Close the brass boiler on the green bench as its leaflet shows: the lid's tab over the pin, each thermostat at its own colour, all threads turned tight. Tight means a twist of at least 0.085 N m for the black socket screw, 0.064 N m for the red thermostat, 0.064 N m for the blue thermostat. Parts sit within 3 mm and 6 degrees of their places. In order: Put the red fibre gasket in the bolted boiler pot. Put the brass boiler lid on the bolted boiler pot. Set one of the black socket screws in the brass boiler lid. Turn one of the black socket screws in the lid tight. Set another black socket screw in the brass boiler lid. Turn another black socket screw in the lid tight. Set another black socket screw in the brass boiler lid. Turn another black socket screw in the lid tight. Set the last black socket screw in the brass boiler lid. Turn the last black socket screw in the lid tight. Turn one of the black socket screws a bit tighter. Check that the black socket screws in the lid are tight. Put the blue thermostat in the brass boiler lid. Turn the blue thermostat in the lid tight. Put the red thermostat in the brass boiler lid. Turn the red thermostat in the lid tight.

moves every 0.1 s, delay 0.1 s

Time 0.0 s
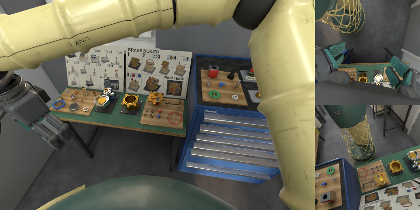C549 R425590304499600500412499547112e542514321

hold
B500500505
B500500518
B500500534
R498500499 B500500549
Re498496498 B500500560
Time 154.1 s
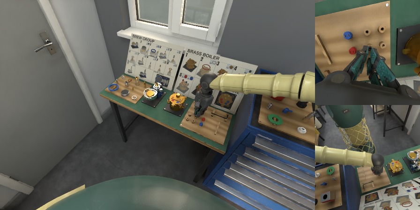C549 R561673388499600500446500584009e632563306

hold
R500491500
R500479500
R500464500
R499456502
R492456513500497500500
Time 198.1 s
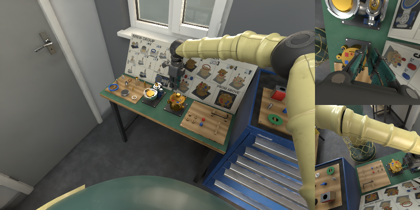C549 R525650424500600500565500576015e585548329

R494520502500507500500
R498520501
R500514500
R500507499
hold
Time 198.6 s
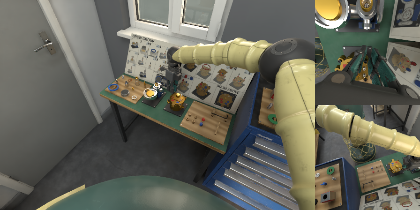C549 R522659425500600500573500569015e580554331

R500500500
hold
R501500500500501500485
R503500502500516499500
R506500504500536499500
R507500504500547499500e491489499
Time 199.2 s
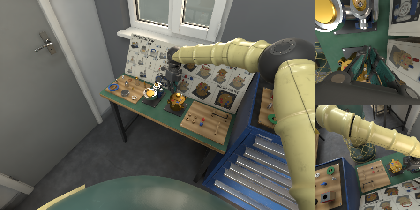C549 R523659426500600500583500555008e580554331

R508500503500549500500e491487499
R509500501500549499500
R509500499500546499510
R502500499500512499507e512510499
R493500500500469499500e529541500
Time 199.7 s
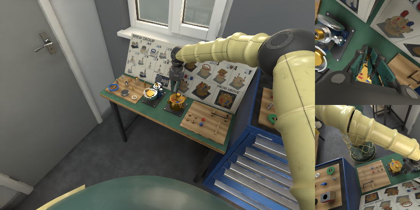C549 R528659427499600500597500475018e577548331

R490500500500447500500e534558499
R492499499501444500500e523548500
R492499497501445500500e511526499
R491500495500445500500
R495501496500466500485e501499499
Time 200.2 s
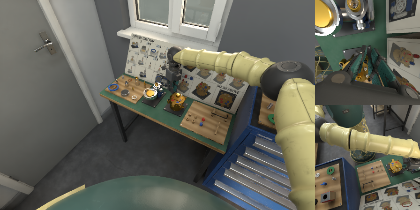C549 R523659425500600500578500563015e589569330

R502501501500508500500e497494501
R507500505500541500500
R508500505500553500500
R509500503500555499500
R510500502500554499500
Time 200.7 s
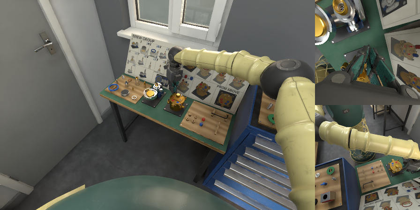C549 R525659426500600500596500528008e588567330

R509499500501551499510
R504499499501521499506
R496499500500480499500e500506500
R491499500500455500500
R490499499500447500500
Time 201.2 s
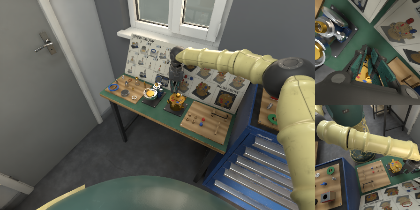C549 R526659427500600500600500500015e589566330

R491500497500446500500
R492501495500446500500
R494501494500454500485e501500500
R499500499500492500500e498494500
R504500504500532500500
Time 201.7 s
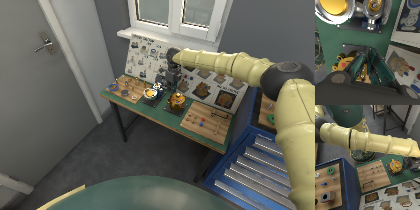C549 R522659425500600500563500577009e589569330

R507500505500550500500
R509500504500554500500
R509500502500554499500
R509500500500552499500e500489499
R506500499501536499510e502495500
